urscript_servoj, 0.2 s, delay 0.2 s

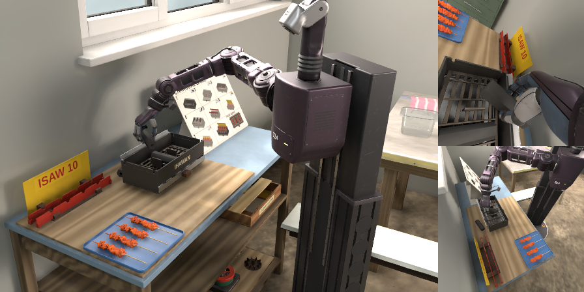R joints 61 97 -79 97 95 -40 -6, 390 -489 161, -8 -1 -100, 99 7 -8, 28, tips 12 18 104, 20 58 105, 6 58 105, -9 36 47, -18 35 43. Torso joints 688. Base. Camera 756 1040 844, -36 -84 -41, -92 38 2
servoj([1.0630, 1.7003, -1.3829, 1.6886, 1.6507, -0.6906, -0.1101])
rq_move(168)
set_thumb([0.012, 0.018, 0.104])
set_index([0.020, 0.058, 0.105])
set_middle([0.006, 0.058, 0.105])
set_ring([-0.009, 0.036, 0.047])
set_little([-0.018, 0.035, 0.043])
set_torso([0.688])
set_base([0.000, 0.000, 0.0000])

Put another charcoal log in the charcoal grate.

servoj([1.0596, 1.6481, -1.3981, 1.7163, 1.8357, -0.6882, -0.4795])
rq_move(214)
set_thumb([0.014, 0.031, 0.102])
set_index([0.019, 0.052, 0.104])
set_middle([0.005, 0.052, 0.103])
